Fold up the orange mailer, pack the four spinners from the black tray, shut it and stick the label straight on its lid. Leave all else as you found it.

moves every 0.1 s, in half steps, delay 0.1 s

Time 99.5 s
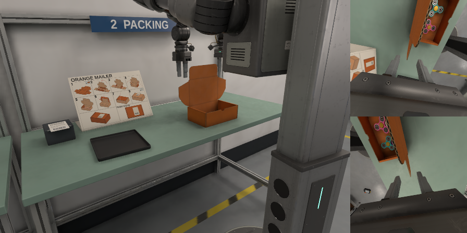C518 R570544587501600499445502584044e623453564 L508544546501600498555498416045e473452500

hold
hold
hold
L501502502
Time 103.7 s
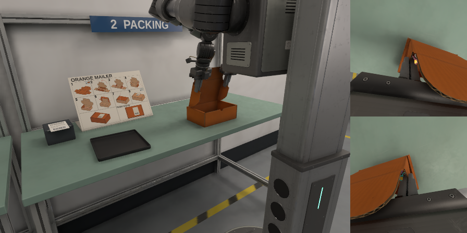C518 R571563565482594528587501549002e632472570 L527563537482594528580498561002e488464512

R507508490 L506504488507510510520e536494513
R499502498500498500500 L501480492e510480500
L500460483498504501512e510452493
L484458470e494446485
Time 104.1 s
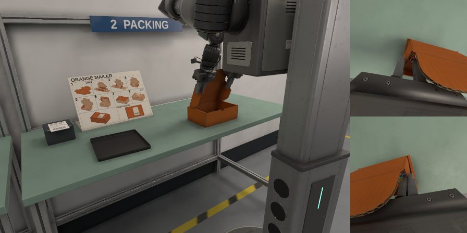C518 R572564563478591534585501552002e633474570 L528562534477591534583499556028e498461515

L462470461498502501508e468462479
L447486460e451482476
L446496465499498496500e439494473
L463502475497492475500e390508449
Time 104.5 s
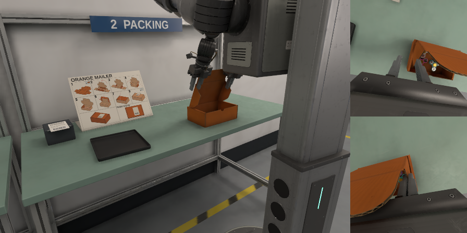C518 R572565563478591534585501552002e633474570 L521557526478591534584500555036e493454512

L482500486496486453500e346524416
L494498492497482441500
L497494495496482436500
L502490499495482435500
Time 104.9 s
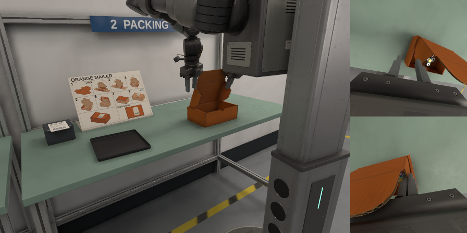C518 R572564563478591534585501552002e633474570 L518557523504595531574477563036e467457497

L505486504496480436500
L509484509498480435500
L508482511497480434503
L509480513497482434500e453558406
